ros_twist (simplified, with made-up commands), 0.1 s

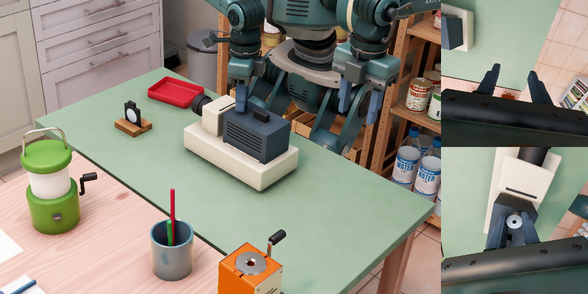R 417 141 156, 0 0 -100, -87 -49 0, 25. L 426 431 262, 0 0 -100, 0 100 0, 50. Base. Camera 1338 913 854, -61 -55 -56, -68 73 3

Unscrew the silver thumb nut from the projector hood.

right_twist: {linear: {x: 0.000, y: 0.000, z: 0.000}, angular: {x: 0.00, y: 0.00, z: 2.05}}
right_gripper: {position: 0.015}
left_twist: {linear: {x: 0.000, y: 0.000, z: 0.000}, angular: {x: 0.00, y: 0.00, z: 0.00}}
left_gripper: {position: 0.050}
cmd_vel: {linear: {x: 0.000, y: 0.000}, angular: {z: 0.00}}
